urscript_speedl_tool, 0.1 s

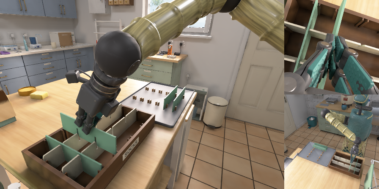R -148 250 352, -45 86 24, 47 0 88, 3. Camera 1226, 1 41 91, 100 -3 0

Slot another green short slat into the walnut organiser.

speedl(in_tool([-0.017, 0.006, 0.020, -0.02, -0.09, -0.01]), a=5)
rq_move(255)
